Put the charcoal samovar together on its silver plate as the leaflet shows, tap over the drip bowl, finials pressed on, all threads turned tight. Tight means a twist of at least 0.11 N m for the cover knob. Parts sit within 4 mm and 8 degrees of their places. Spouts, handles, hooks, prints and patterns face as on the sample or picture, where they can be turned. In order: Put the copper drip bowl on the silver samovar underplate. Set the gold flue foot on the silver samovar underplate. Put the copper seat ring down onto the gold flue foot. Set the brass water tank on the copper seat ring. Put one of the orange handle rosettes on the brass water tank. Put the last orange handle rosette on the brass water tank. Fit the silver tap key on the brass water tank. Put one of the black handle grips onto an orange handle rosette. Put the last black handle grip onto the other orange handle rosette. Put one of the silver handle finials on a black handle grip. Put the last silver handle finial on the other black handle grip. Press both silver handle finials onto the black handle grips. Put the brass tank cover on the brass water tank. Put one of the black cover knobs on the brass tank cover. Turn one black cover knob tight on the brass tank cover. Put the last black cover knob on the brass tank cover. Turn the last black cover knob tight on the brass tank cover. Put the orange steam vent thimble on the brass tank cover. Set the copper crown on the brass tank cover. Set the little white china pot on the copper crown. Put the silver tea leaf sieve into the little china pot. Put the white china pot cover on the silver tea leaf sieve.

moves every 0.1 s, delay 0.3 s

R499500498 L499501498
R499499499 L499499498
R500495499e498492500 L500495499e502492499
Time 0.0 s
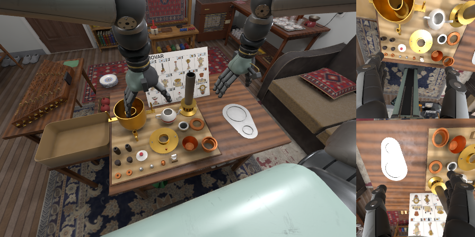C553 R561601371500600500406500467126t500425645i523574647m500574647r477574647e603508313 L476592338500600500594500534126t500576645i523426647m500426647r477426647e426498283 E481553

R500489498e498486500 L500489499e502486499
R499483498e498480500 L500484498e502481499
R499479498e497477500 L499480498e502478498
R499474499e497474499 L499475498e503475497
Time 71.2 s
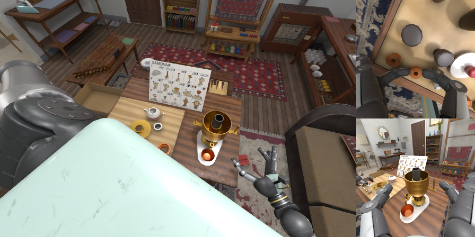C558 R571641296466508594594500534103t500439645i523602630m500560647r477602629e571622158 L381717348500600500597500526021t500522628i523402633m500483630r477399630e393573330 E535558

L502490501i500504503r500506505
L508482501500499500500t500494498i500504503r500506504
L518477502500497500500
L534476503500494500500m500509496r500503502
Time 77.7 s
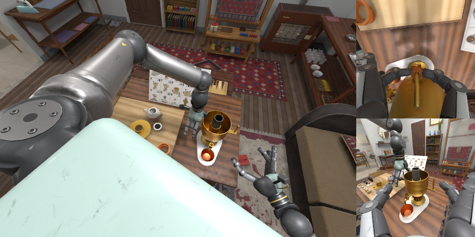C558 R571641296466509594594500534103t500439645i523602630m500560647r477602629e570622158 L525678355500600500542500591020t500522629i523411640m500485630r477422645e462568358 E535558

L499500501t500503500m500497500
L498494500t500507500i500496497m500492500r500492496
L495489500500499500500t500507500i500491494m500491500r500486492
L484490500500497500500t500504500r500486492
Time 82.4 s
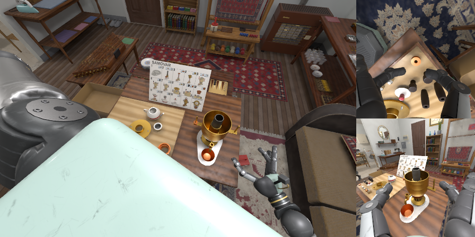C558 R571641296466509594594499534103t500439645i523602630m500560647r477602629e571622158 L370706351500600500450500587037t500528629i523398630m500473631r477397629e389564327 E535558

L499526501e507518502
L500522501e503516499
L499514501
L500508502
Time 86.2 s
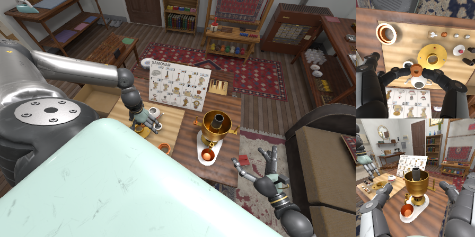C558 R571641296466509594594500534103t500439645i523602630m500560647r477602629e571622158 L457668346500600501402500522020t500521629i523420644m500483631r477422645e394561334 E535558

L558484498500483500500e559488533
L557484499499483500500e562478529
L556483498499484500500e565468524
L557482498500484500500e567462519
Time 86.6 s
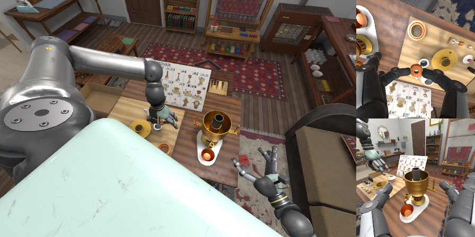C558 R571641296466509594594500534103t500439645i523602630m500560647r477602629e571622158 L483659345500600500400500498020t500521629i523422645m500483631r477422645e414566348 E535558

Re501497499 L556483499500484500500e564463510
L556483499499484500500e560468503
L555483498499484500500e558473497
L556482498500484499500e554476493
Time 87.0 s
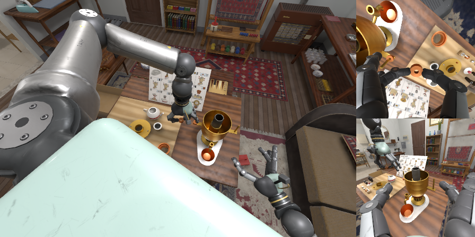C558 R571640296466509594594500534103t500439645i523602630m500560647r477602629e571622157 L508651344500600500404500473020t500521629i523422645m500483631r477422645e442554359 E535558

L556483498501484499500e553482489
L557482498500484499500
L558482498500484499500t500495498e552487482
L556486498500485500500e553484477
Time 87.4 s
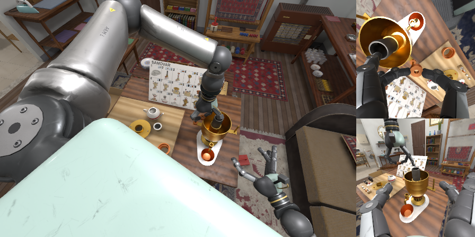C558 R571641296466509594594500534103t500439645i523602630m500560647r477602629e570622158 L533643343499600500413499450020t500521629i523422645m500483631r477422645e468543359 E535558

L555492498500485500500e551489474
L551504498501486499500t500496499m500508496
L541520499501489499500t500497499i500499499m500507497r500499500
L528532500500492499500t500496498m500508496
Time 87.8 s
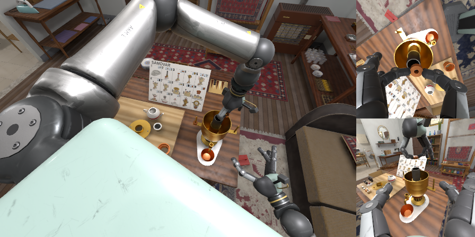C558 R571641296466509594594500534103t500439645i523602630m500560647r477602629e570622158 L559636342499600500428499431020t500521629i523422645m500483631r477422645e491539351 E535558

L514538501500495499500m500509495
L505534501t500494497m500510495r500501500
L500523500i500501500
L499513500t500495498i500501501m500509496
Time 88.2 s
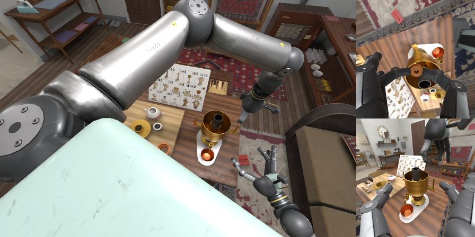C558 R570641296466509594594500534103t500439645i523602630m500560647r477602629e570622158 L577643341499600499441499419021t500522629i523422645m500483631r477421645e508545342 E535558

Lt500497499m500506497
Li500497499m500505498r500497499
Li500495498r500495498
Li500494497r500494497
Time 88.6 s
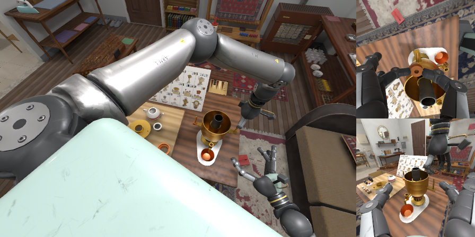C558 R570641296466509594594500534103t500439645i523602630m500560647r477602629e570622158 L579653341500600500442500418020t500522629i523422645m500484631r477422645e511553340 E535558

Li500495497r500495497
hold
L499501500
hold
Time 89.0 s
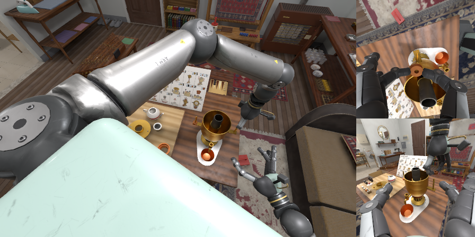C558 R570641296466509594594500534103t500439645i523602630m500560647r477602629e570622158 L579654341500600500442500418021t500522630i523418643m500483631r477418643e511553340 E535558

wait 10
L498499499
L498498499
hold
L499501500500499500500
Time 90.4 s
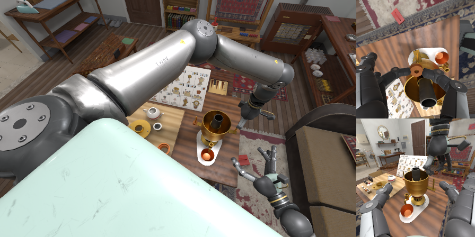C558 R570641296466509594594500534103t500439645i523602630m500560647r477602629e570622158 L579654341500600500442500418021t500522630i523415641m500483631r477415641e511553340 E535558

L499501500
L499501500500500500500
L498506500
L497514499
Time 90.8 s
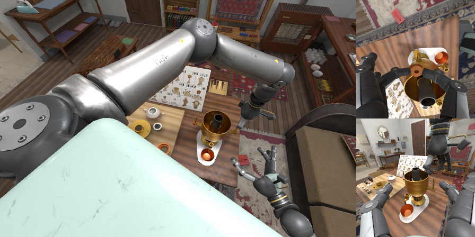C558 R570641296466509594594500534103t500439645i523602630m500560647r477602629e570622158 L579653341500600500443500418021t500522630i523415641m500483631r477415641e511552340 E535558

L497518499
L498519500
L498522500
L499526500
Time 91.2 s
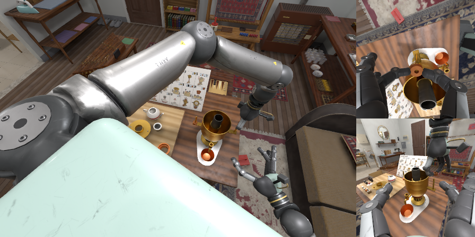C558 R570641296466509594594500534103t500439645i523602630m500560647r477602629e570622158 L579656341500600500443500418021t500522630i523415641m500483631r477415641e511554340 E535558

L499531500
L499533500
L499528500
L500517500
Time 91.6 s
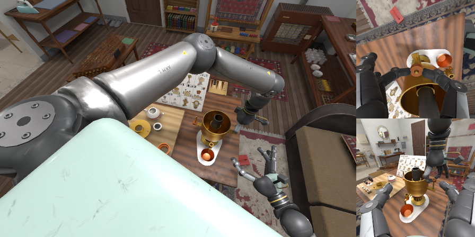C558 R570641296466509594594500534103t500439645i523602630m500560647r477602629e570622158 L578666341500600500443500418021t500522630i523415641m500483631r477415641e512561338 E535558

L499508501i500499500
Lr500499500
hold
hold
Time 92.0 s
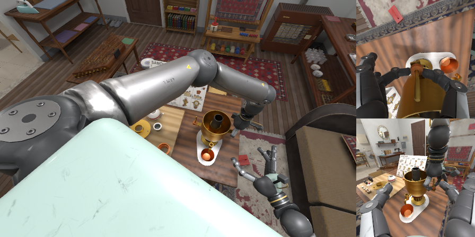C558 R570641296466509594594500534103t500439645i523602630m500560647r477602629e570622158 L579677341500600500443500418021t500522630i523415641m500483631r477415641e514569334 E535558

L499500500
Lt500497499m500505498
L499501500t500499499m500502499
L499502500t500501500m500499500
hold
Lt500501500
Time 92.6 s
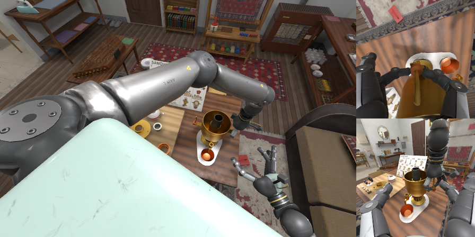C558 R570641296466509594594500534103t500439645i523602630m500560647r477602629e570622158 L578677341500600500443500418021t500522630i523414641m500483631r477414641e514569334 E535558

Lt500501500m500499500
Lt500503500m500498500
L499495500t500507500i500496498m500492500r500496498
L499488500i500490493m500492499r500490493e498491505
L499475500t500503499i500489492r500489492
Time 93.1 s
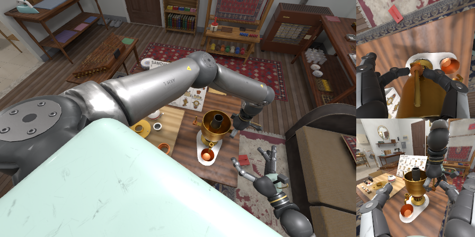C558 R570641296466509594594500534103t500439645i523602630m500560647r477602629e570622158 L578678341500600500443500418025t500524629i523414641m500481631r477414641e514569334 E535558

L499464500i500490492r500490492
L499459500t500499500i500492494m500499500r500493494
L498462499r500495496e495468507
L498471499i500497498e498473504
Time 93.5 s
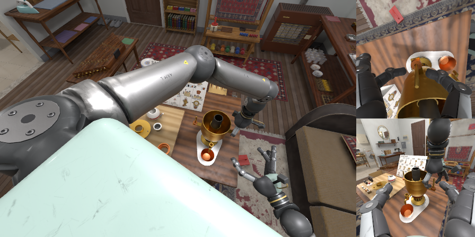C558 R570641296466509594594500534103t500439645i523602630m500560647r477602629e570622158 L579670340500600500443500418037t500529629i523404635m500474631r477404635e513567336 E535558

L499482500e500482501
L499492500
Li500499499
hold
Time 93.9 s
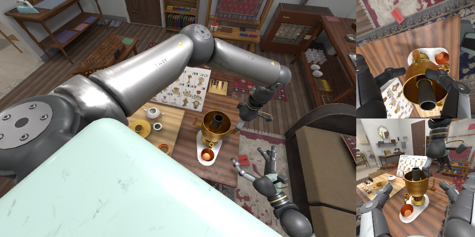C558 R570641296466509594594500534103t500439645i523602630m500560647r477602629e570622158 L579655341500600500443500418037t500528629i523398630m500473631r477398629e510556340 E535558

hold
Li500498498
Lt500504504m500497504
Lt500516514m500484513
Lt500534517m500467516
Lt500541511m500464511
